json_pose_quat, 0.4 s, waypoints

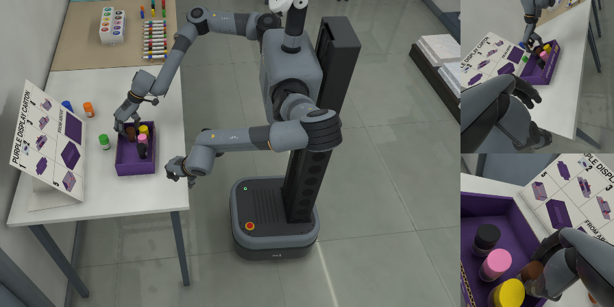R 660 -2 866, 0 -1 -100, 84 54 0, 32, tips 16 19 124, 25 68 125, 6 67 124, -14 42 56. L 437 323 951, 2 -1 -100, -73 69 -2, 52, tips 16 -12 124, 27 -81 125, 6 -81 124, -13 -40 66. Base. Camera 353 1104 1989, -6 -65 -76, -100 7 2
{"right": {"position": [0.660, -0.002, 0.866], "rotation": [0.003, 0.477, 0.879, -0.003], "gripper": 0.032, "thumb": [0.016, 0.019, 0.124], "index": [0.025, 0.068, 0.125], "middle": [0.006, 0.067, 0.124], "ring": [-0.014, 0.042, 0.056]}, "left": {"position": [0.437, 0.323, 0.951], "rotation": [0.006, -0.396, 0.918, -0.007], "gripper": 0.052, "thumb": [0.016, -0.012, 0.124], "index": [0.027, -0.081, 0.125], "middle": [0.006, -0.081, 0.124], "ring": [-0.013, -0.040, 0.066]}, "base": [0.000, 0.000, 0.000]}

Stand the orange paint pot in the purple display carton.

{"right": {"position": [0.652, -0.036, 0.912], "rotation": [0.003, 0.487, 0.873, -0.002], "gripper": 0.054, "thumb": [0.017, 0.010, 0.124], "index": [0.027, 0.082, 0.125], "middle": [0.006, 0.080, 0.124], "ring": [-0.014, 0.041, 0.061]}, "left": {"thumb": [0.017, -0.012, 0.124]}}
